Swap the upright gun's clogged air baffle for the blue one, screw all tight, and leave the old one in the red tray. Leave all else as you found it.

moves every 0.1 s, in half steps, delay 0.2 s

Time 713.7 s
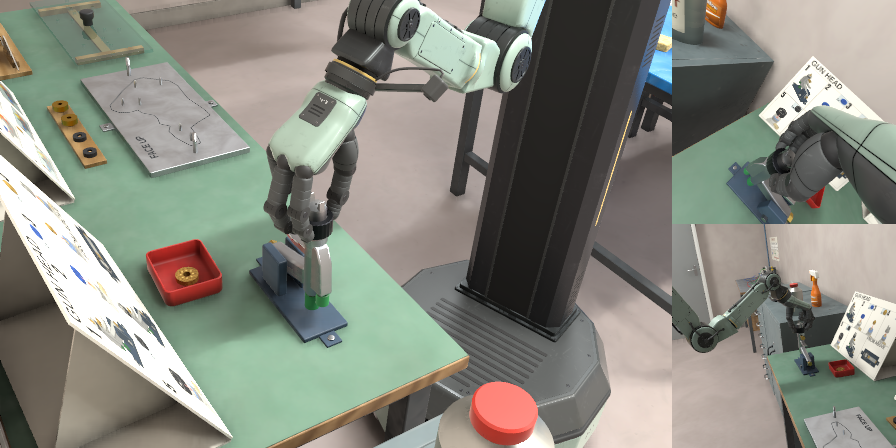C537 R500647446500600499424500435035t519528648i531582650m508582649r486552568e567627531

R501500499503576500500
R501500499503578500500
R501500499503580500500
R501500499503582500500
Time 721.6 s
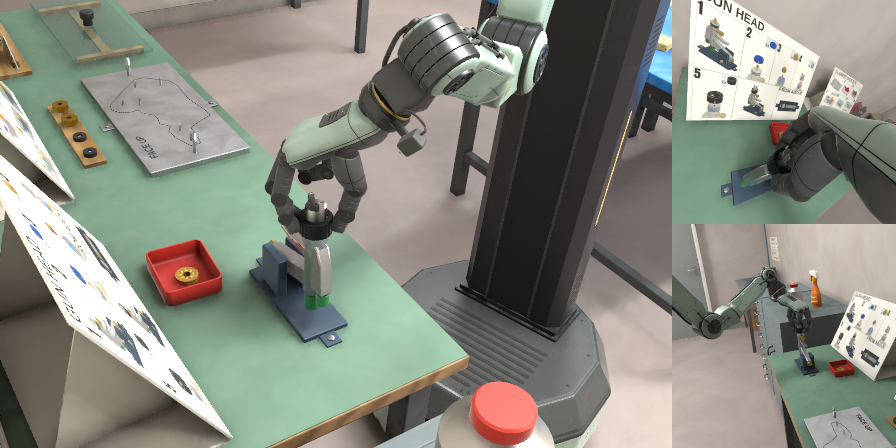C537 R500647446500600500403500524035t516529648i532582650m509583649r487552568e569620515

R501498501501516499500
R501498501500514500500
R500500500500498500500
Rt513530491
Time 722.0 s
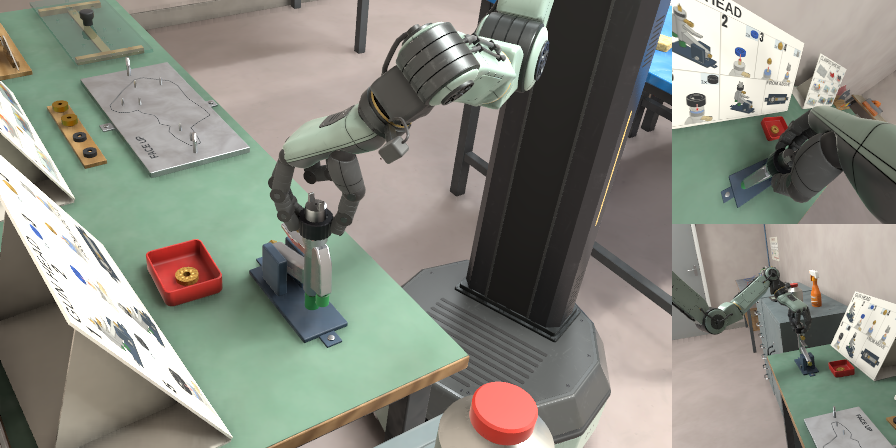C537 R500647446500600500408500539034t515529648i532582650m509583649r487552568e568617511

hold
hold
hold
Rt510524494i497487497m499489496
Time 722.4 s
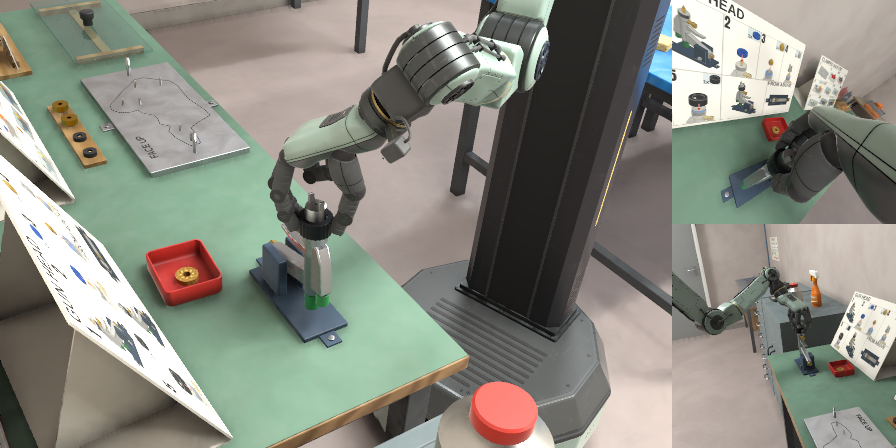C537 R500647446500600500407500536035t516529648i532582650m509583649r487552568e568617511

R500500500500500500500t504508499i499496499m500496499
Rt500499500i500501500m500501500
hold
Ri500501500
R500498500500502500500t501500500m500501500
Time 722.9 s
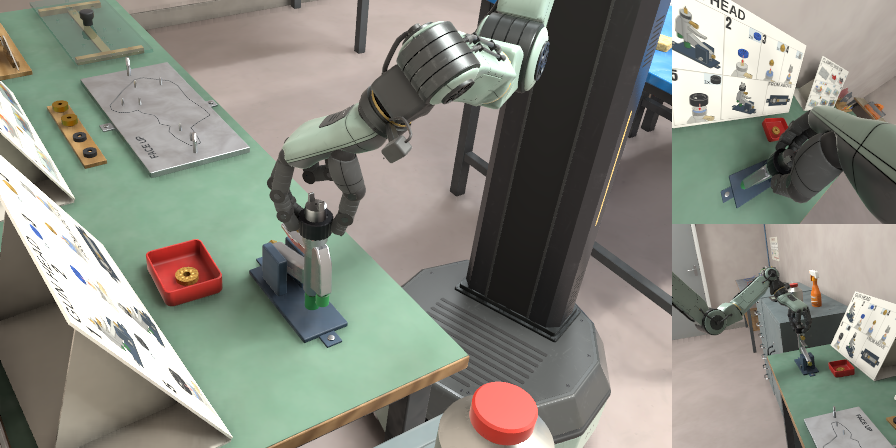C537 R500647446500600500407500536038t515527648i532583650m509584650r487552568e568617512

R500486500t501498500i500503500m500503500
R500470500t502494500i500507500m500507500r500499503
R501452501t503491500i499510500m500509500r500499506
R504440504497498503500t502490500i499510500m500510500r500499506
R512438513490494512500t502490501i499510500m500510500r500499506
